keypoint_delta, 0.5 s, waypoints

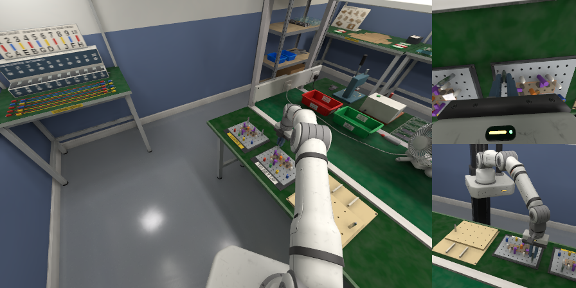R 373 734 716, 0 100 -1, 52 -1 -86, 11. Base. Camera 1551, 0 72 70, 100 0 0

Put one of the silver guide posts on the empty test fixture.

R500510500506500492495500510 B500500500
